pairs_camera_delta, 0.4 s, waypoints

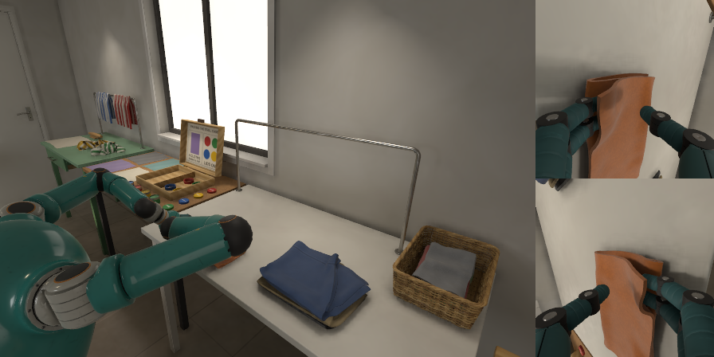R -189 269 1070, 44 49 75, -48 84 -27, 35, tips 0 -27 145, 12 25 146, -12 25 147. L -328 219 1194, 43 49 76, 48 -83 27, 35, tips 0 27 146, 12 -25 147, -12 -25 147. Base. Camera 695, 0 -93 -36

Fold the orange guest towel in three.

R: position x=-21 y=+3 z=-25 rotation rx=-3.7 ry=-1.3 rz=+3.1 index index_x=+0 index_y=+0 index_z=+0 middle middle_x=+0 middle_y=+0 middle_z=+0 | L: position x=-22 y=+5 z=-28 rotation rx=-3.8 ry=-1.1 rz=+3.0 grip=+1 thumb thumb_x=+0 thumb_y=+0 thumb_z=+0 index index_x=+0 index_y=+0 index_z=+0
